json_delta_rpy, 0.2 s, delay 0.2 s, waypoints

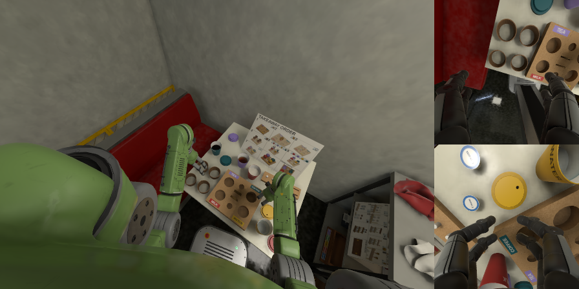R 403 -166 82, 0 1 -100, -71 70 1, 35, tips 19 -26 146, 18 26 146, -18 26 147, -18 -26 147. L 376 263 257, 0 0 -100, 0 -100 0, 126, tips 18 74 147, 18 -74 147, -18 -74 147, -18 74 147. Base. Camera 100 24 929, 55 19 -82, 33 -95 0

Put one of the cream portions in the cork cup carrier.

{"right": {"position": {"x": 25.1, "y": -85.6, "z": -10.8}, "rotation": {"roll": -0.4, "pitch": -0.2, "yaw": -14.0}, "thumb": {"thumb_x": 0.0, "thumb_y": 0.2, "thumb_z": 0.2}, "index": {"index_x": 0.0, "index_y": -0.1, "index_z": 0.2}, "middle": {"middle_x": 0.0, "middle_y": -0.2, "middle_z": -0.1}, "ring": {"ring_x": 0.0, "ring_y": 0.4, "ring_z": 0.0}}, "left": {"position": {"x": -0.3, "y": 0.1, "z": 0.0}, "rotation": {"roll": 0.1, "pitch": 0.0, "yaw": 0.0}}, "base": {"forward": 0.7, "left": -0.2, "turn_left": 0.1}}
